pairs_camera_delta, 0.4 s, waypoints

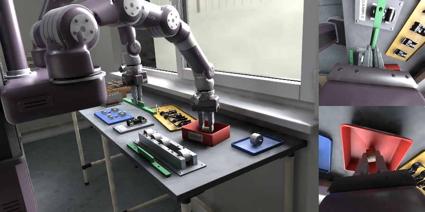R 185 85 1091, 10 96 27, -90 -3 43, 25. L -93 -22 1189, 10 96 27, 87 -21 44, 7. Base. Camera 434, -10 -96 -27

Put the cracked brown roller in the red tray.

R: position x=+1 y=+0 z=+1 rotation rx=-0.2 ry=+0.0 rz=+0.1 grip=-11 | L: position x=+1 y=+0 z=+0 rotation rx=+0.1 ry=+0.0 rz=+0.1 grip=-7 | base forward=+0 left=+0 turn_left=+0.0
